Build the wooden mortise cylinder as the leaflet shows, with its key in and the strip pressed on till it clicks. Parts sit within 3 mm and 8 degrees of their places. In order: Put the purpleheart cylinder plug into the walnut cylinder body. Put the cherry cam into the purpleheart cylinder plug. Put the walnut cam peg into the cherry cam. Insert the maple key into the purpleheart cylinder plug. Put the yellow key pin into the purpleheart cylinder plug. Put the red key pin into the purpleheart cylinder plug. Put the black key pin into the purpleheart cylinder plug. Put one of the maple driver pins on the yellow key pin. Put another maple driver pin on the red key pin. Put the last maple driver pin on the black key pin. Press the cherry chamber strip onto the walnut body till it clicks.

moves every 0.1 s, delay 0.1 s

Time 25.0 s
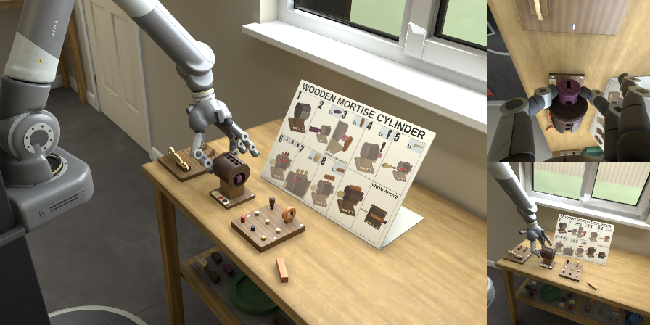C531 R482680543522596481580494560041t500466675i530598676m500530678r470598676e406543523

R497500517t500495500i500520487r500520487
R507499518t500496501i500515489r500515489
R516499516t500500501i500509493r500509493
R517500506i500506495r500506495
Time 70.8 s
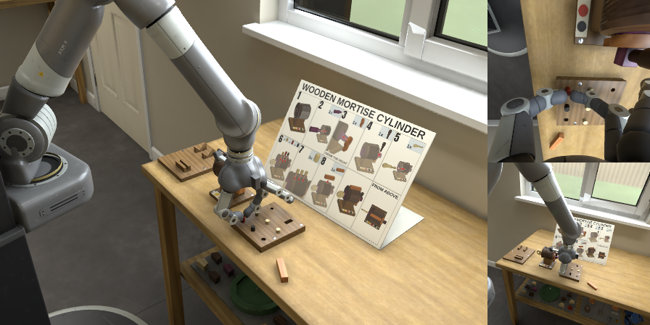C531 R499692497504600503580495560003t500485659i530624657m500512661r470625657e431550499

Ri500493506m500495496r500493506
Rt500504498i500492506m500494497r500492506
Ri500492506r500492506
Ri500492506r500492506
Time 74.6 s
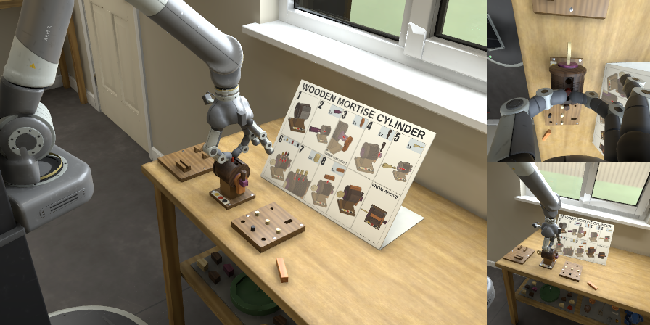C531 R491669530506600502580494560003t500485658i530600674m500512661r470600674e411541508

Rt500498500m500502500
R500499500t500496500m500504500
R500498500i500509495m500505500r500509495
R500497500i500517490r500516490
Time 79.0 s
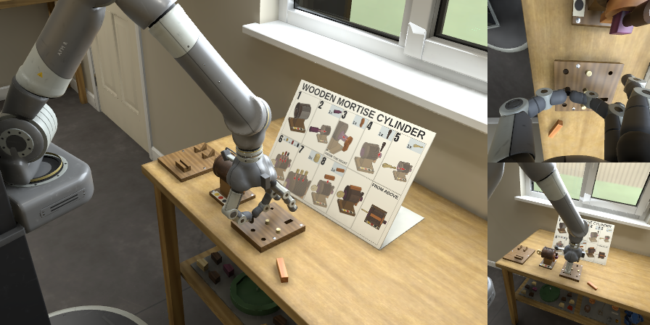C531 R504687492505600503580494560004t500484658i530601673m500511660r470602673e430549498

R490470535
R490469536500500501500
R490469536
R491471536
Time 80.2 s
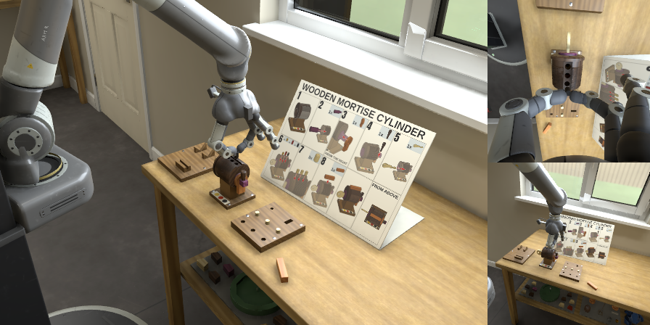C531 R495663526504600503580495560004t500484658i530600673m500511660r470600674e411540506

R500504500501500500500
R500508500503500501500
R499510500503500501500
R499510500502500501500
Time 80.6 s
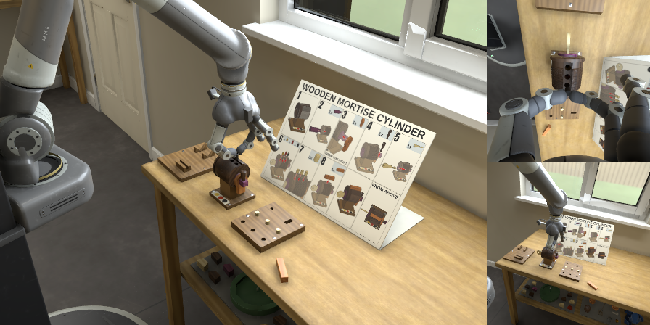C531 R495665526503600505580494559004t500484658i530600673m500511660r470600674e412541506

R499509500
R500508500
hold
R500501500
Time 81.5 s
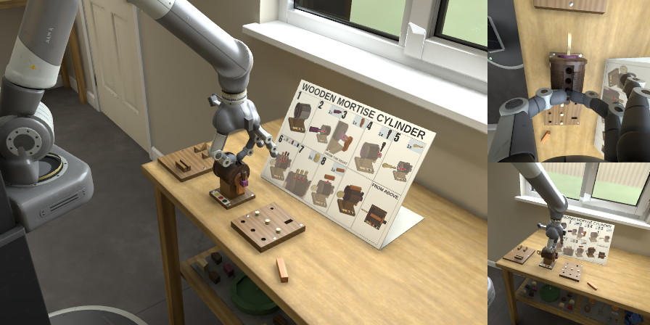C531 R494669526503600507580494559004t500484658i530600673m500511660r470600674e414542506

Rt500497500m500503500
R500498500t500495500i500502499m500506500r500502499
R500498500t500497500i500513493r500513492
R501495499i500518489m500503500r500516490
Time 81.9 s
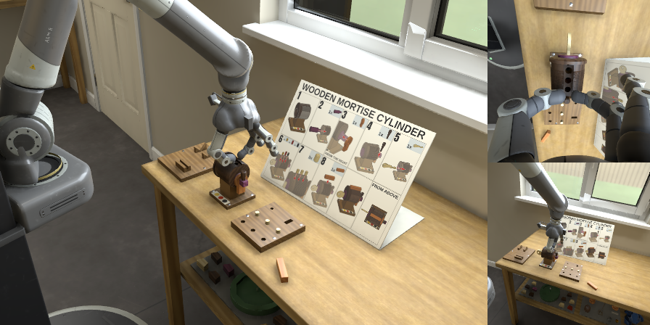C531 R494668526503600507580494559011t500481658i530601673m500515660r470601673e414542506

R502492497i500517488r500516489
R505494491i500512491r500513490
R509501484499500501500i500508494r500509493
R514512477498500501500r500506495
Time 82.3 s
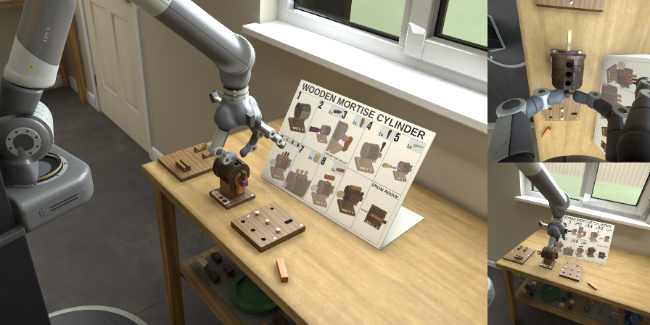C531 R496666523503600507580494559013t500480658i530622660m500517660r470620661e413541505

R517522473497500501500i500502498
R518530471497500501500
R518533471497500501500
R515532474
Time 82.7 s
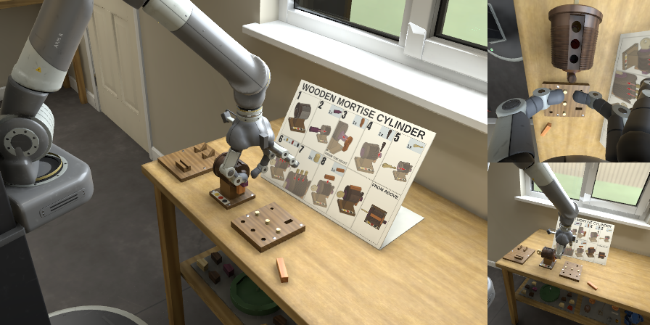C531 R504676511500600503580498560013t500480658i530624657m500517660r470624657e423546505

R513527479498500500500
R508520487
R503514496499500499500
R500507499
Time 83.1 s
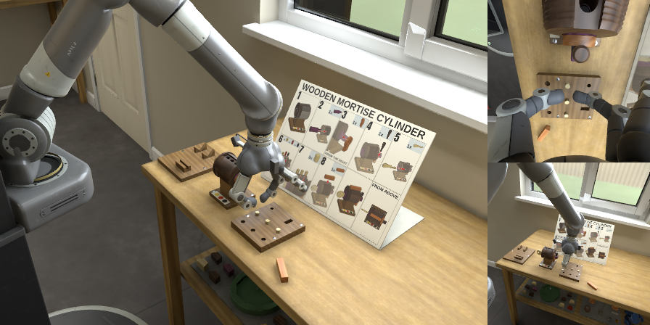C531 R508687504499600500580500560013t500480658i530625657m500517660r470624657e434553505

R499501500
hold
hold
R500505500
R500511500
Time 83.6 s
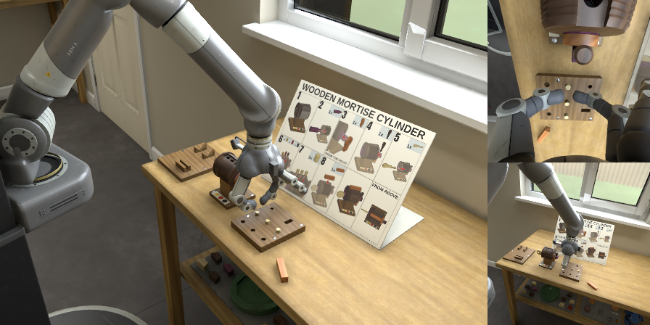C531 R508688504500600500580500560013t500480658i530625657m500517660r470624657e435553505

R500513500
R500511500t500504500m500496500
R500506500t500505500m500495500
Rt500505500m500495500
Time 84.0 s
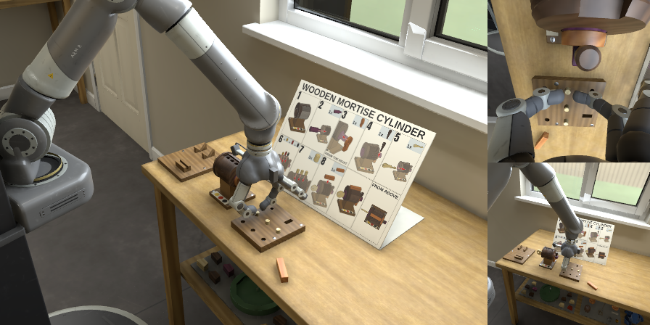C531 R508693504500600500580500560010t500482658i530625657m500515660r470624657e438555505

Rt500504500m500495500
R500500500t500504500m500495500
Rt500500499m500498499
Rt500501498i500496503m500496497r500497503
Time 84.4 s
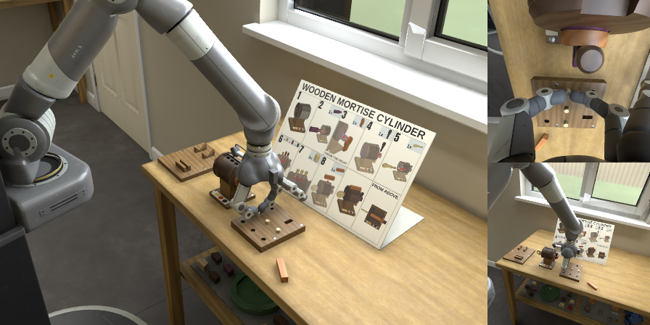C531 R508694504500600500580500560003t500485659i530625657m500512661r470624657e438555505

Rt500502497i500493506m500495496r500493506
Rt500504498i500493506m500495497r500493506
Ri500492506r500492506
Ri500492506r500492506
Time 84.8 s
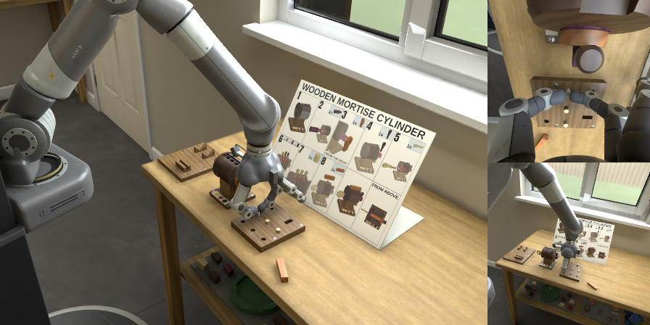C531 R508694504500600500580500560003t500484658i530618662m500511660r470618662e438555505

R500499500i500492506r500492506
R500494500i500492505r500492505
R500489501i500492505r500493504
R498488503
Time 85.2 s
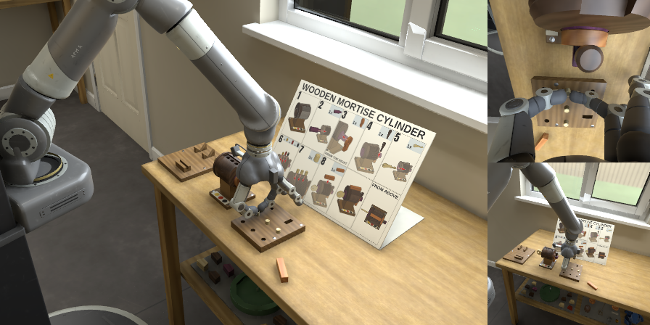C531 R508693504500600500580500560003t500484658i530610669m500511660r470610669e437555505

R497488505i500494503r500494503
R494481509
R491472514
R488464519
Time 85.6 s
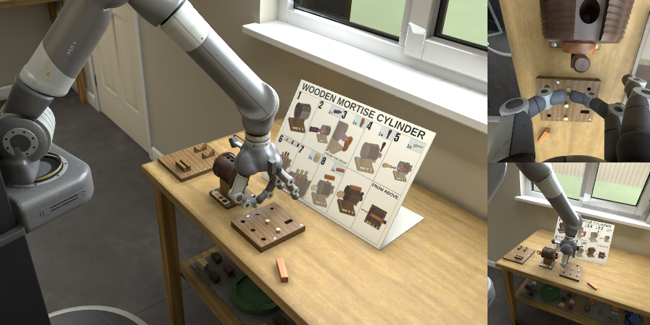C531 R507685507500600500580500560003t500485658i530601673m500511660r470602673e430550506

R487460521
R486460523
R484464525
R481475531
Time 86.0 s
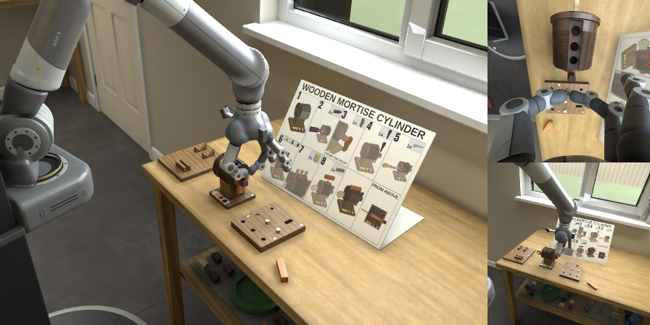C531 R501669515501600500580499560003t500485658i530601673m500511660r470601673e420544506

R478486535
R479496533
R483502527
R490506516
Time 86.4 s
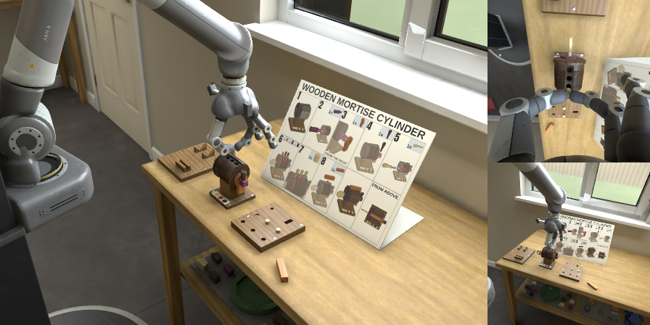C531 R491662530501600500580500560003t500485658i530601673m500511660r470601673e410540508

R496506508
R499504503
hold
hold
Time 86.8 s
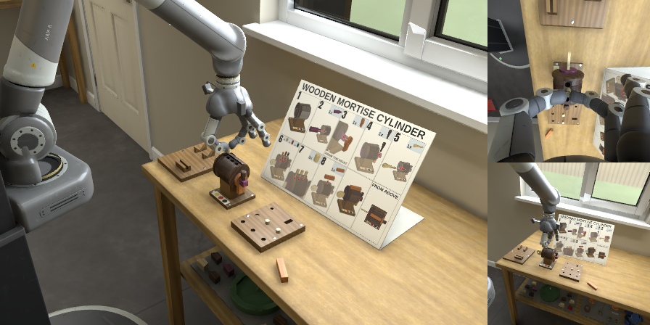C531 R489664534500600500580500560003t500485658i530601673m500511660r470601673e410541509

hold
R499506500
R498511501499500501500
R499512501
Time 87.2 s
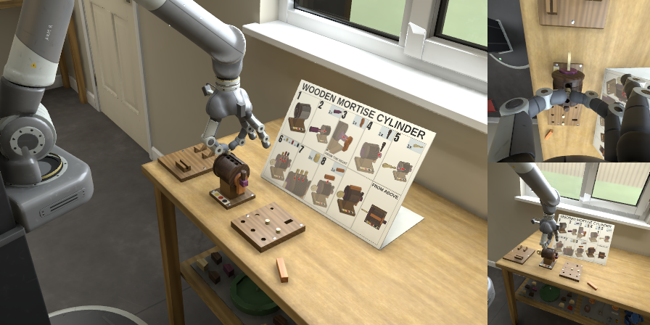C531 R489666534500600500580500560003t500485658i530601673m500511660r470601673e411541509

R500509501
R499505500
hold
R500500500
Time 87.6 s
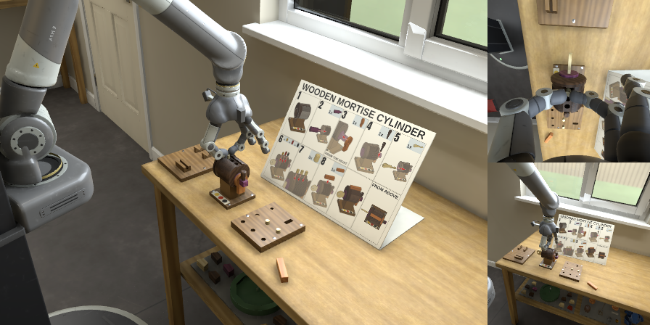C531 R489669534499600499580501560003t500485658i530601673m500511660r470601673e413542511

hold
Rt500503498i500499500m500496499r500499501
R500499500t500501499i500499500m500499499r500499500
Rt500499500i500501500m500501500r500500499
R500498500t500497500i500501500m500502500r500501500
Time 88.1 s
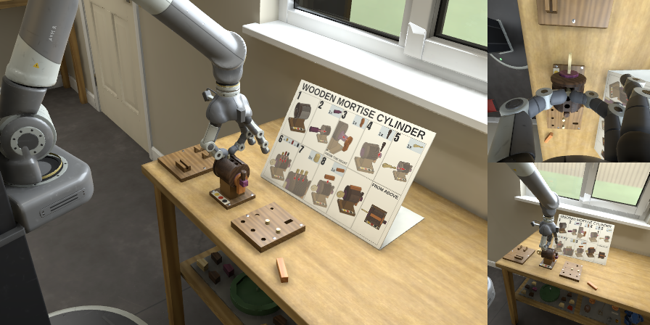C531 R489669534499600499580501560003t500485658i530600673m500511660r470600673e413542511

R500498500t500496500m500504500r500501500
R500498500i500509495m500505500r500510495
R500498500i500515490r500516490
R501494499i500516489r500516489
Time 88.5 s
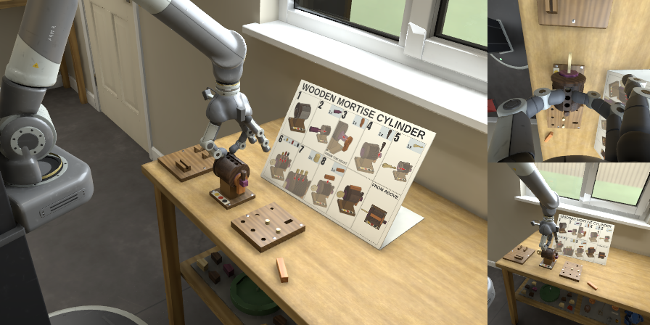C531 R489668534499600499580501560011t500481658i530606671m500515660r470606671e413542511

R502492496i500514490r500513490
R508494488r500508493
R514498478i500506495r500506495
R521505468
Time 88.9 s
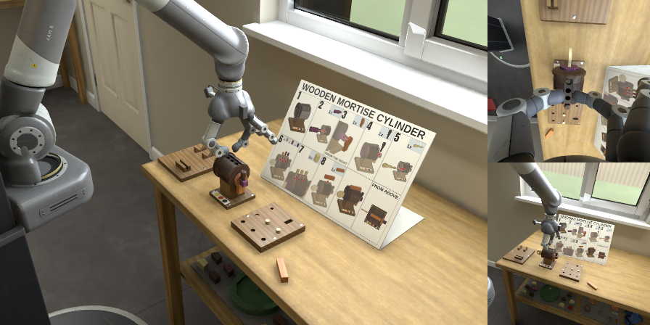C531 R492666529499600499580501560013t500481658i530622659m500517660r470623658e413542509

R525512461i500502498
R526519460501500499500
R526524460
R525526461
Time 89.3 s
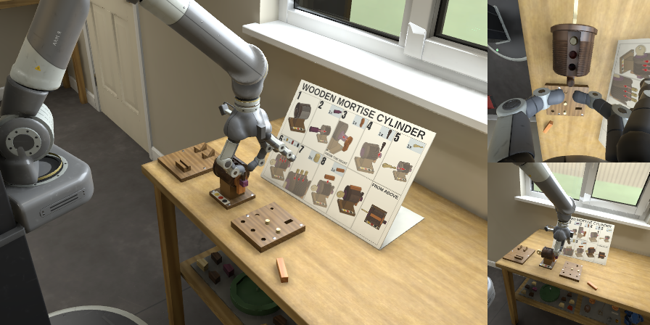C531 R503674512500600500580500560013t500481658i530624657m500517660r470625657e424546506

R524527463
R522525467
R518522472
R511518482
